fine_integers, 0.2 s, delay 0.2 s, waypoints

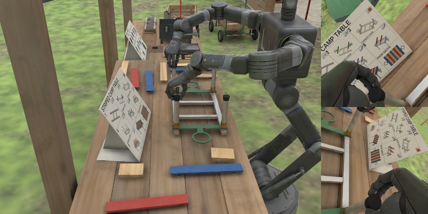R 510 -199 999, -1 -1 -100, 55 84 -1, 21, tips 14 29 124, 24 64 125, 6 66 124, -10 40 58, -21 40 53. L 521 182 999, 0 0 -100, -96 28 0, 21, tips 16 -29 124, 23 -66 125, 6 -65 125, -10 -40 59, -21 -40 54. Base. Camera 617 1492 1717, -1 -86 -51, -100 2 -1
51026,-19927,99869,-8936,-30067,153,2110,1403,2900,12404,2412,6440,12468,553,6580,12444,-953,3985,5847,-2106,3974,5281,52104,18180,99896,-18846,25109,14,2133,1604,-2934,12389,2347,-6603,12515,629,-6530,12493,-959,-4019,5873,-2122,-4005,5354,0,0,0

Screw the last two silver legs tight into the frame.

51012,-19944,99906,-16850,-26524,129,680,1906,5754,11198,2176,5030,11998,531,5159,11870,-953,4085,5647,-2106,4074,5181,52304,18176,100096,-11375,29371,-60,680,1801,-5800,11280,2135,-5126,12090,584,-5133,11942,-1055,-4190,5673,-2115,-4091,5206,1,-20,-4
